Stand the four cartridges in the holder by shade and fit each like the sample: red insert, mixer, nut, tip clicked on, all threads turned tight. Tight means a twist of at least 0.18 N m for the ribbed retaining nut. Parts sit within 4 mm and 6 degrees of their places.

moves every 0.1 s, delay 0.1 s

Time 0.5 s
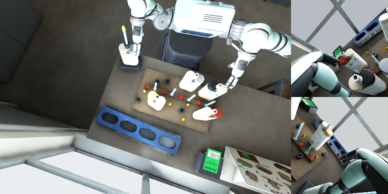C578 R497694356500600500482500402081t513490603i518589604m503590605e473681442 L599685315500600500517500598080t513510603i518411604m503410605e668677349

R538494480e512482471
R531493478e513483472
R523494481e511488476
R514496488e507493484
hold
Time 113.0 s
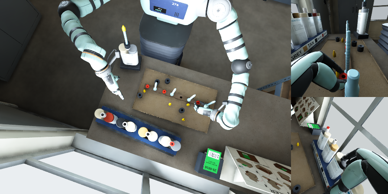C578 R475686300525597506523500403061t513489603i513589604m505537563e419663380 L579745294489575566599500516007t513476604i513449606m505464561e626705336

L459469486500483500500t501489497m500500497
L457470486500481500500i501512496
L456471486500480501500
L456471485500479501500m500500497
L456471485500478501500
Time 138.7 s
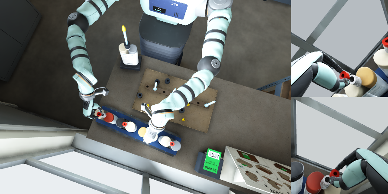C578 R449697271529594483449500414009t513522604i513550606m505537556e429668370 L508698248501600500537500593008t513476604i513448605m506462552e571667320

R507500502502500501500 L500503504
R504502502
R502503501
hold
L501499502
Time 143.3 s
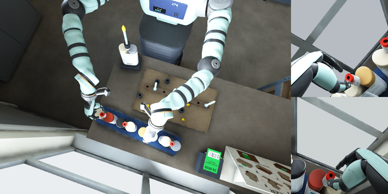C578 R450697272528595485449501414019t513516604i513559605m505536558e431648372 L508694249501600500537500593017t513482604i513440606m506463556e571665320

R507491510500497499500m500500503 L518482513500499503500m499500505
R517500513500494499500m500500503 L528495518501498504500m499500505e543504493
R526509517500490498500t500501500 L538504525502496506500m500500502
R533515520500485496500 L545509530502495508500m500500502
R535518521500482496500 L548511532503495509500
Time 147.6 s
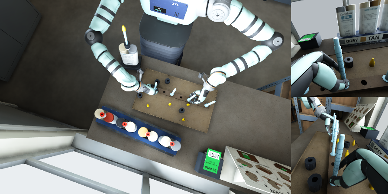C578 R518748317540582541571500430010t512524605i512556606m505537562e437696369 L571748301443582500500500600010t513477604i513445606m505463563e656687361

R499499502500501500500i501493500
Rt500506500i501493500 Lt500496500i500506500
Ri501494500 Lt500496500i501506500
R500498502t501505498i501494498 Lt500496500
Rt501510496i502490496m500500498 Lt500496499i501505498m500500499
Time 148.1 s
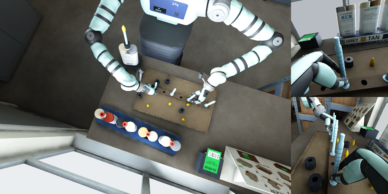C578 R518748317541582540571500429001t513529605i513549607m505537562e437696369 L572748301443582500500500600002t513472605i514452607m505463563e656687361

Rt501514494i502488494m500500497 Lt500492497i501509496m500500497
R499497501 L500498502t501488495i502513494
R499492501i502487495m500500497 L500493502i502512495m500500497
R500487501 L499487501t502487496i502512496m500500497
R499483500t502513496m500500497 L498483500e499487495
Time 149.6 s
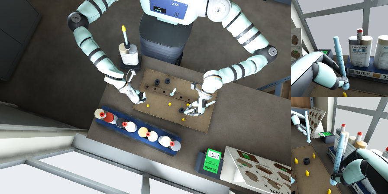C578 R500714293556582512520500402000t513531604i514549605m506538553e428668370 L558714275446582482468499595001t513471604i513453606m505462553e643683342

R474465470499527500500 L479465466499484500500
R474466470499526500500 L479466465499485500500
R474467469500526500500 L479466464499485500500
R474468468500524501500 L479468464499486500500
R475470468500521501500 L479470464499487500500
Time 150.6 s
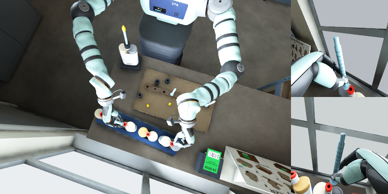C578 R475687260550582471449500414000t513531604i514549605m506538553e443646365 L539687238459582461431500573001t513471604i513453606m505462553e597674318

hold
hold
R500499503
hold
hold
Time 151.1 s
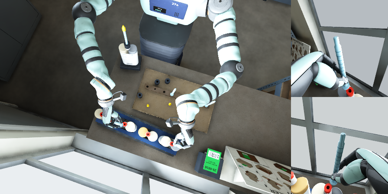C578 R475687260549582471449500414000t513531604i514549605m506538553e444646364 L539687238459582461431500572001t513471604i513453606m505462553e597673318

R504500503 L497500501499500500500
R507501504501500500500 L494501502
R508501504 L494501503499500500500
R507501503501500500500 L495500502
R504502503 L497502502499500500500
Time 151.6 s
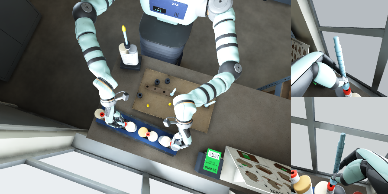C578 R478689260549582472449501414000t513531604i514549605m506538553e445645364 L536689238459582460431501572001t513471604i513453606m505462553e595674318

R502503502 L499503502
R500502502
hold
hold
hold
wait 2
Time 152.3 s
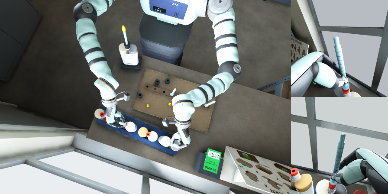C578 R479690260549583472449501414000t513531604i514549605m506538553e445646364 L536690238459581459431501572001t513471604i513453606m505462553e595675318

R501498503
hold
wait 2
R500499501 L501499502
R500500501t503513496
R501502502 L501499502
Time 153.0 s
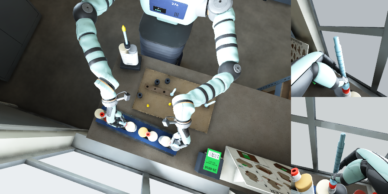C578 R479690261549583472449501414000t513531604i514549605m506538553e445646364 L536690238459581459431501572001t513471604i513453606m505462553e595675318

R501503502 L500499502
L500501502
L500502502
R500500502 L500501502
hold
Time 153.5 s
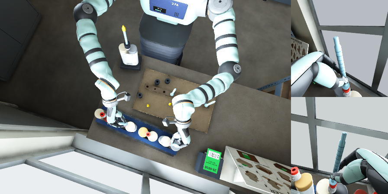C578 R479691261549582472449501414000t515531605i514549605m506538553e445646364 L536691239459581459431502572001t513471604i513453606m505462553e596676318

L500499501
hold
Rt500513495
R500500502 L500500502
R500501502 L500501502
L500501501
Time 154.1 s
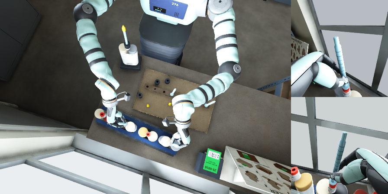C578 R479691261549582472449501414000t515531604i514549605m506538553e445646364 L536692239459581459431502572001t513471604i513453606m505462553e596676318

L500501501
Rt499512495
hold
hold
hold
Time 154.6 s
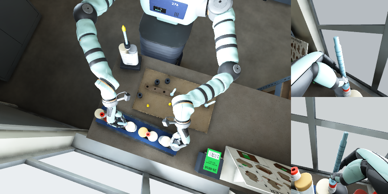C578 R479691261549582472449501414000t515531604i514549605m506538553e445646364 L536693238459581459431502572001t513471604i513453606m505462553e596676318

R501495502
R500490502
R494488500
R489490499
R492495501500500499500
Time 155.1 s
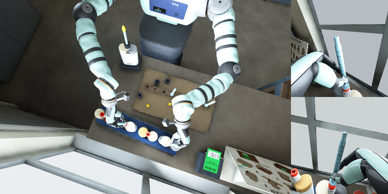C578 R478689260549583472449501414000t514531604i514549605m506538553e444646364 L536693238459581459431501572001t513471604i513453606m505462553e596676318

R497497502
R500498502
hold
R501499502
R504500502499500502500
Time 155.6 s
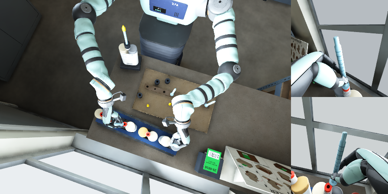C578 R476687260550582472449502414000t514531604i514549605m506538553e444646364 L536693238459581459431501572001t513471604i513453606m505462553e596676318

R507502503497500503500
R508502504496500503500
R507502504497500502500
R504503503
R501503502499500501500
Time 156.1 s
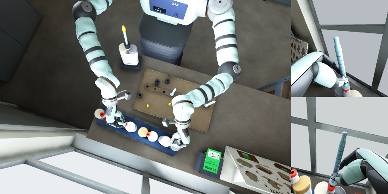C578 R479689260546583468449496414000t514531604i514549605m506538553e445644364 L536693238459581459431501572001t513471604i513453606m505462553e596676318

R500502502
hold
hold
hold
R500499502t499512496
R500500502
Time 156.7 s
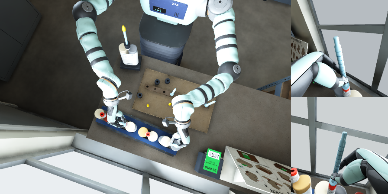C578 R479690260546583468449495414000t514531604i514549605m506538553e445645364 L536693238459581459431501572001t513471604i513453606m505462553e596676318

R500502502
R500503502
hold
hold
hold
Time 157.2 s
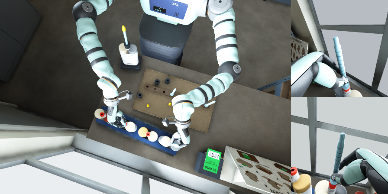C578 R479691261546583468449495414000t512530604i514548605m506538553e444645364 L537693239459581459431502572001t513471604i513453606m505462553e596676318

R500496501
R499492501t502513496
R494490500
R490491500
R492494501
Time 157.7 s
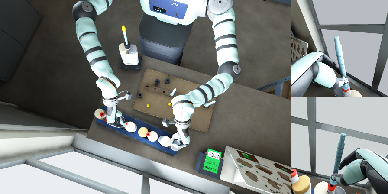C578 R478689260546583468449495414000t512530604i514548605m506538553e444645364 L536693238459581459431501572001t513471604i513453606m505462553e596676318

hold
hold
hold
hold
R504499503502500499500
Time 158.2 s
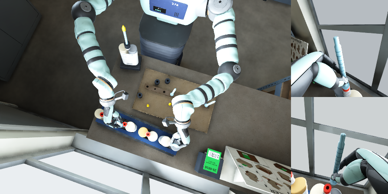C578 R476688260546583468449495414000t512530604i514548605m506538553e443645365 L536693238459581459431501572001t513471604i513453606m505462553e596676318

R507501503504500497500
R507501503504500497500
R506501502503500497500
R504503502
R501503502
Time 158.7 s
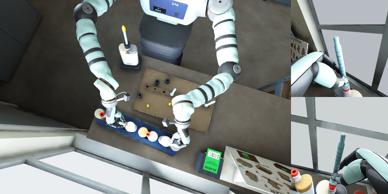C578 R479690260549583473449503414000t513530604i514548605m506538553e445647363 L536693238459581459431501572001t513471604i513453606m505462553e596676318

hold
hold
R500499502 Lt503488496
hold
hold
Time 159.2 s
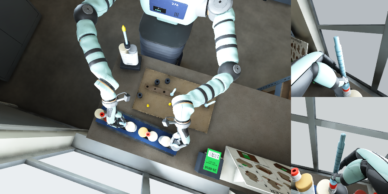C578 R479690260550583473449503414000t513530604i514548605m506538553e445647363 L536693238459581459431502572001t514471604i513453606m505462553e596676318

hold
hold
R499499502
R499501502t503513496
R500502502
R500503502
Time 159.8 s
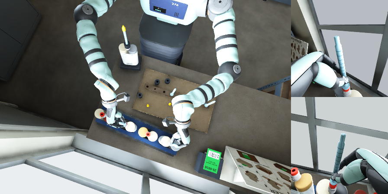C578 R479691260550583473449503414000t513530605i514548605m506538553e445647363 L536693238459581459431502572001t514471604i513453606m505462553e596676318

hold
hold
hold
R501500502
R501502502
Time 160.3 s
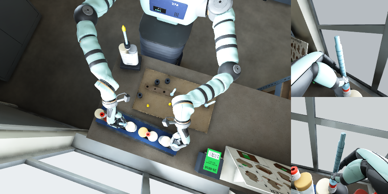C578 R479692260549583473449503414000t514530605i514548605m506538553e445648363 L536693238459581459431502572001t514471604i513453606m505462553e596676318

R500502502
R500501502
hold
hold
Lt500488496
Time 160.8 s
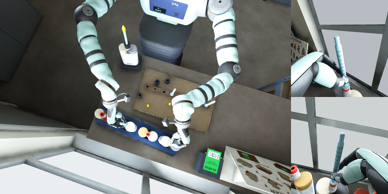C578 R479693260549583473449502414000t514530605i514548605m506538553e445648363 L536693238459581459431502572001t514471604i513453606m505462553e596676318

hold
Rt500510497i501490497 Lt501491497i502510496
Rt500503499i500497499 Lt501497499i501503499
Rt500499500i500501500 Lt501500500i500499500
Rt500499500i500501500 Lt501501500i500499500
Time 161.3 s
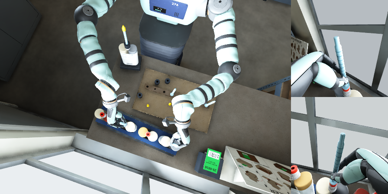C578 R479693260549583473449503414001t514530605i513549606m506538553e445648363 L536693238459581459431502572002t513472604i514453606m505462553e596676318

Rt500499500i500502500 Lt500502500i499498500
Rt500498500i500502500 Lt500502500i499498500
R499497502t500494500i500506500m500500501 L501497503t500505500i499493500m500500501
R495490505m500501503e500494502 L505489507m500499503
R490481510t499497500i499503500m500499505e493490507 L510480511t500502500m500500504
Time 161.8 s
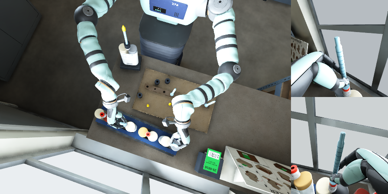C578 R479693260549583473449503414007t514526605i513552606m506538553e445648363 L536693239459581459431501572007t514475604i513449606m505462553e596676318

R487476515500499500500m500497505e487490510 L516475516500501499500t499500500m500502506
R486477520500497500500m500499505 L522477521500502499500
R490483527499495500500m500500504 L530486525500503500500i500500499m500500502
R496493534500493500500 L536499529501504500500m500500502e545499513
R507502539500491500500 L540506531501505500500
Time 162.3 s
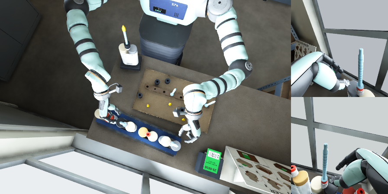C578 R472684270551582475453502412011t513523605i513556606m506536561e433640374 L549684249458581460434502575011t513477605i513444605m505463560e615674322

R517507542500489499500m500500501 L543509533501507500500m500500502
R526510541500487499500 L544510533501508500500m500500502
R533510537500486500500 L544510532501507500500
R538511533500485500500 L543511532501507500500
R540512529501484499500 L542513532501508500500
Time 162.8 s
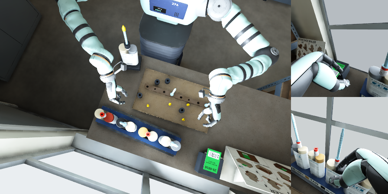C578 R482687290555582484471501404011t513523605i513556606m506536562e426639381 L569688265453581465442502582011t513477605i513444605m505464562e639673336

R541514526501483499500 L540514530501508500500
R542516523500483500500e508508487 L536515527501507500500
R542521518500483500500e511511483 L529515523501507499500
R541525514500484499500e512517479 L523516520501506499500
R538529510500484499500e515523477 L522520519500506500500
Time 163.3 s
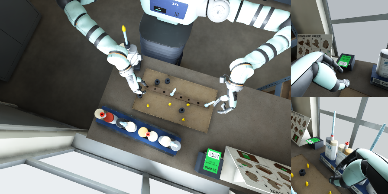C578 R505696303557582502502501400011t513523605i513556606m506536562e428642377 L589697280449582473454501589011t513477605i513444605m505464563e656653363

R535533506499484500500 L524525519500506500500
R533536502499485499500 L524531519501506500500
R531538500499486499500 L522536518501506500500
R529539498499487500500 L517539516501506500500
R527540497500488500500 L512541513500506500500
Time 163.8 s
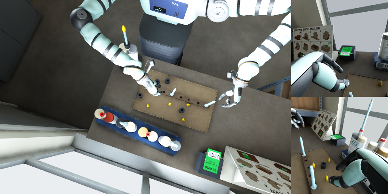C578 R526718306554582519533500406011t513523605i513556606m506536562e440664362 L603715291446582480465501594011t513477605i513444605m505464563e654640372

R524540498500490500500 L507543510500505500500
R521537500499492500500 L501543508500504499500
R516529503499495500500 L496535504500503499500
R511520505499497500500 L493524501
R506510504 L494512501
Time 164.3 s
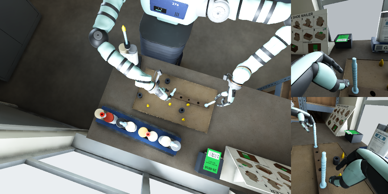C578 R538738306550582528548500412011t513523605i513556606m506536562e450683359 L604738294445582484472500596011t513477605i513444605m505464563e658655366

hold
hold
hold
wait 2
R499499501
hold
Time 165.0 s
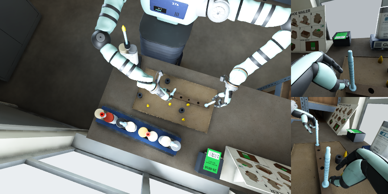C578 R539740306550582527548500412011t513523605i513556606m506536562e450684359 L603740294445582484472500596011t513477605i513444605m505464563e658656365

R499498501
hold
hold
R504505504500499499500 L497505500500501500500
R508511507 L493512500
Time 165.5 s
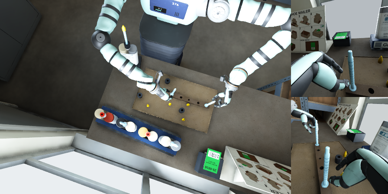C578 R540741306550582528549500413011t513523605i513556606m506536562e451685359 L602741294445582485473500596011t513477605i513444605m505464563e658657365

R509513507 L491514499
R509512506 L490512499
R507509505e508503498 L492509500
R504506505500500500500 L494506500
R502503504
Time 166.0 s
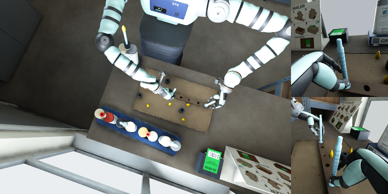C578 R544747309550582528549500413011t513523605i513556606m506536562e454687359 L598747293445582485473500596011t513477605i513444605m505464563e658664362

L498499501
hold
hold
Rt500505500i501496500 Lt500497500i500502500
Rt500507500i501494500 Lt500495500i500504500
R499498501500501500500t500507500i501494500 Lt500495500
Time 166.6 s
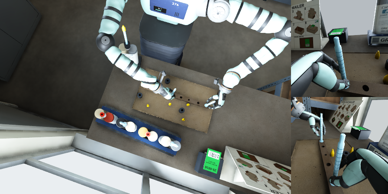C578 R544748309550582528549500413007t513525605i513554606m506536562e455688358 L598748293445582485473500596009t513476605i513445605m505464563e657666361

Rt499506500i500494500 Lt500495500i500504500
R500498502i500495500 Lt500495500i501504500
Rt500506498i500494498 Lt500495500i501504500
Rt501510496i501490496m500500498 Lt500499500i500501500
Rt502514494i502487494m500500497 L500497502t500495498i500505498m500500499
